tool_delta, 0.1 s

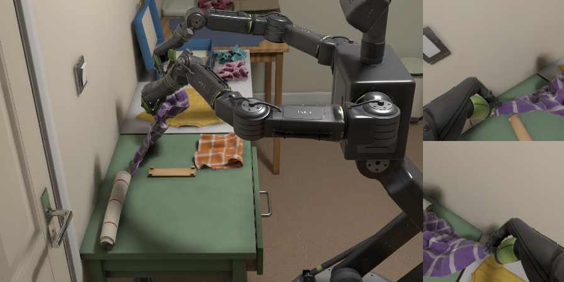R -192 799 1892, -6 99 -9, -100 -6 1, 0, tips 15 39 124, 24 48 125, 6 48 124, -10 43 56, -22 42 51. L -201 802 1605, -8 97 24, 99 10 -11, 0, tips 15 -48 123, 25 -46 124, 6 -52 125, -10 -43 56, -22 -42 51. Base. Camera 1828, -2 50 87, 100 3 0

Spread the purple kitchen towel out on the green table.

R505505462497499499500t506540477i493482490m498483489r500500500l500500500 L485495458501498500500t502484493i495509496m500509496r500500500l501501500 B500500500
